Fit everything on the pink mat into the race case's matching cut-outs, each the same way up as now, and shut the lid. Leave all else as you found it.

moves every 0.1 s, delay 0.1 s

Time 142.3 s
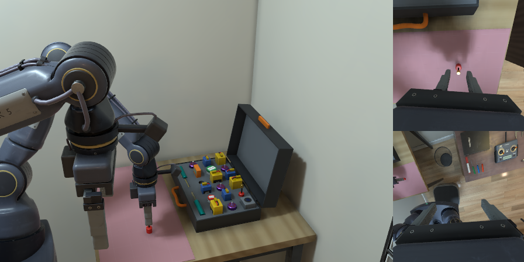C528 R466606374500600500512500401110e393575372 L466705490500600500517500401039e415591512

L499518500
L499507500
hold
hold
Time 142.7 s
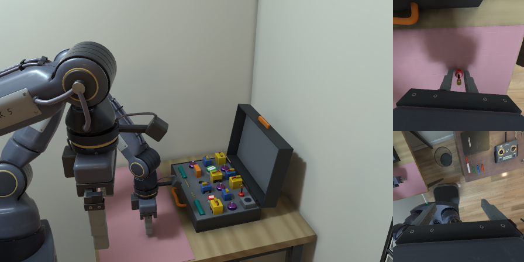C528 R466606374500600500512500401110e393575372 L466713490500600500517500401017e420595512

hold
hold
hold
L500485501
L502469504
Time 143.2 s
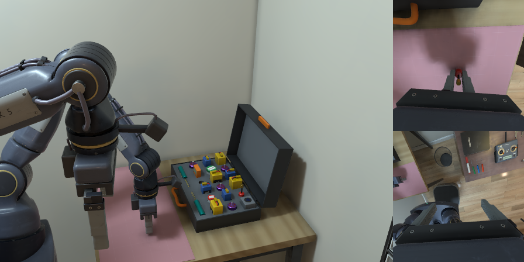C528 R466606374500600500512500401110e393575372 L466711491500600500517500401017e419594512

L509459512500499500500
L517460522500497501500
L525469532500497501500
L530479539500497500500
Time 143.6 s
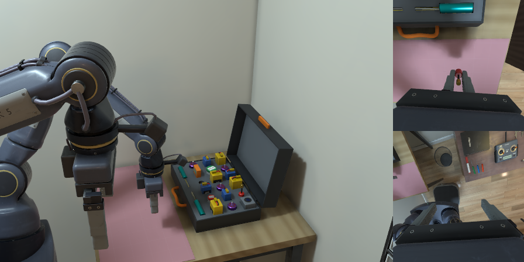C528 R466606374500600500512500401110e393575372 L472697497500600500519500402017e412591513

L533489542500497500500
L534494544500497500500
L534498544501497499500
L533499542501497499500
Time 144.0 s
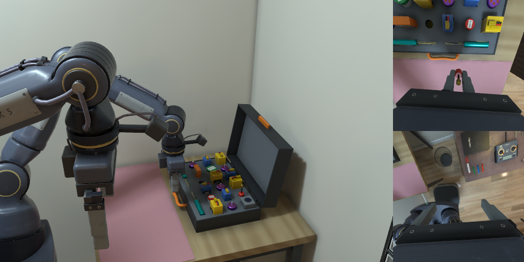C528 R466606374500600500512500401110e393575372 L486692515499600499524499403017e417595517

L534500543501497499500
L533502542500497499500
L530508538
L525514531501498500500
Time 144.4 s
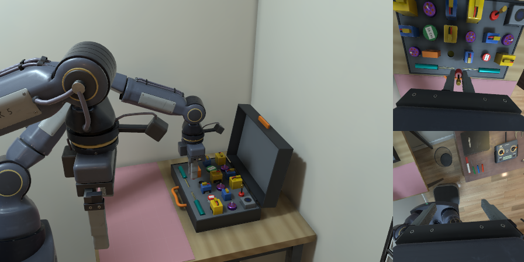C528 R466606374500600500512500401110e393575372 L502694535500600499528499404017e429609523

L514519517
L505519506
L500511500
L499503499500500499500
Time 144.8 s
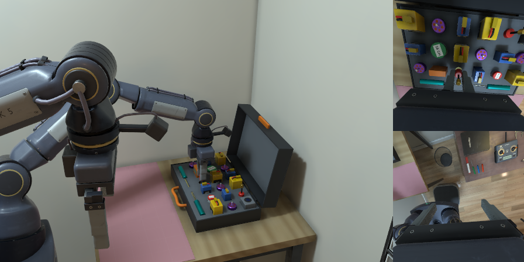C528 R466606375500600500512500401110e393575372 L506701540500600500529500404017e434616524

hold
hold
L498501499
L497503498
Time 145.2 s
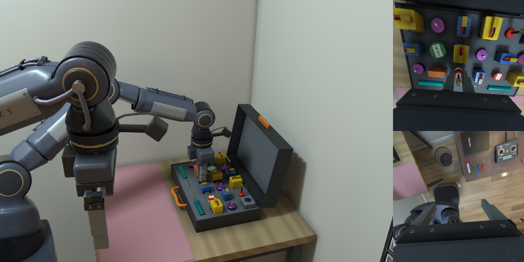C528 R466606374500600500512500401110e393575372 L506701540500600500529500404017e434616524

L497505499
L498505499
L499506499e501506504
L499505499500500500511
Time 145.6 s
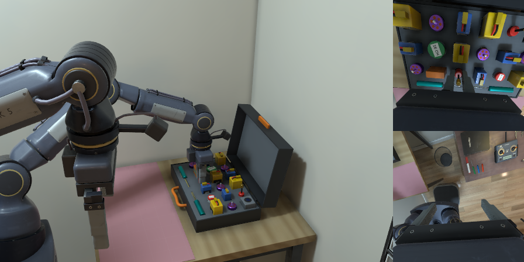C528 R466606374500600500512500401110e393575372 L505704540500600500529500404017e434616524

L499503500
L499501499
hold
hold
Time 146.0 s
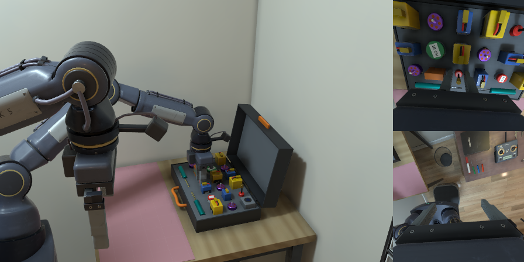C528 R466606374500600500512500401110e393575372 L505705540500600500529500404028e434617525

hold
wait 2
L499483500
L501466500500500499500
L508451501502500492500
